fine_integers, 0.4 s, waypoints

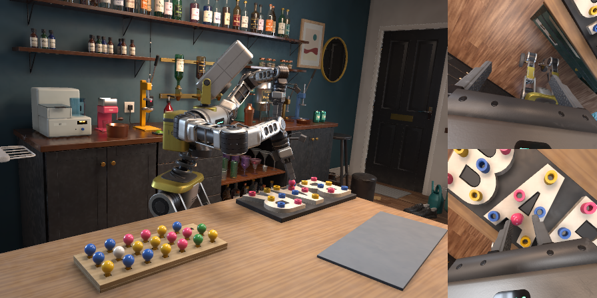R 448 -89 97, 35 13 -93, 34 -94 0, 37. L 314 255 284, 0 0 -100, 0 -100 0, 110. Base. Camera 619 -1512 473, -30 93 -20, 95 31 6
44828,-8860,9749,-29762,-5278,-5762,3685,31423,25451,28439,31408,8,4,11000,0,0,0

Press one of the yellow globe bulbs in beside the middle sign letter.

41209,-23797,11044,-30907,706,-5989,3685,31394,25400,28426,31414,8,6,11000,-2,0,0
